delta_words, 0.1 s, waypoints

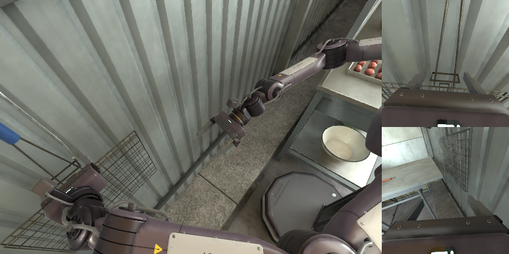R 10 607 346, -77 34 -53, -53 10 84, 110. L -346 421 181, -71 31 63, 66 0 75, 92. Camera 1616, -7 82 57, 100 9 0

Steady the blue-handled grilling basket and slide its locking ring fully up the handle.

R left 1 tipaway 0 L left 1 down 1 tipaway 0 open 18
